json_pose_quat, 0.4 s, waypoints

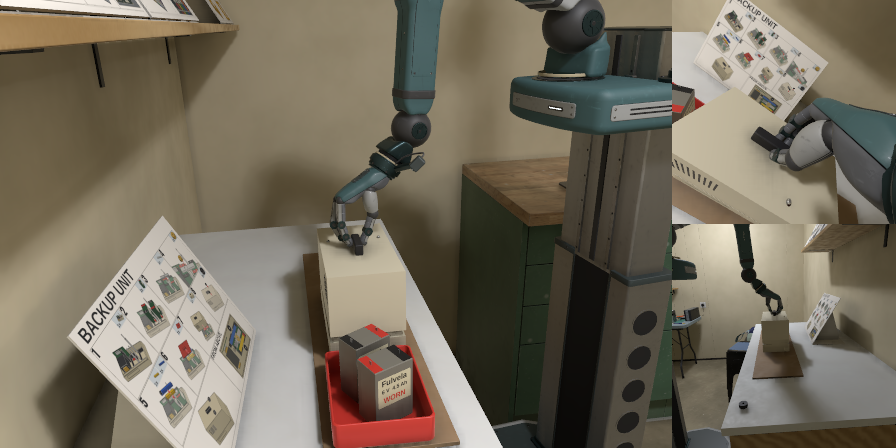R 539 68 197, 6 18 -98, 99 -14 3, 11, tips 15 34 124, 21 60 126, 4 60 125. Camera 785 1007 587, -20 -92 -35, -97 23 -5
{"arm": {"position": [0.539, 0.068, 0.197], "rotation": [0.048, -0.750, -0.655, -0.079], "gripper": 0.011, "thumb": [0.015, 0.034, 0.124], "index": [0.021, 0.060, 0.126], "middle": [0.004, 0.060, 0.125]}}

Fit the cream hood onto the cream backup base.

{"arm": {"position": [0.540, 0.068, 0.188], "rotation": [0.048, -0.750, -0.655, -0.080], "gripper": 0.000, "thumb": [0.018, 0.052, 0.118], "index": [0.020, 0.046, 0.121], "middle": [0.004, 0.053, 0.122]}}
